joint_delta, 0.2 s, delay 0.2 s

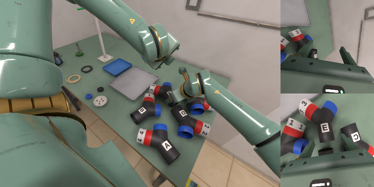R joints 83 -13 -83 62 -141 75 -18, 535 209 80, 28 40 -87, 93 -32 15, 86. L joints -23 133 32 136 70 -80 18, 524 296 268, 79 25 -56, 62 -29 73, 88. Torso joints 274. Camera 148 58 508, 47 50 -73, 73 -69 0

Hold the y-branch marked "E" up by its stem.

R454457491397503432473500
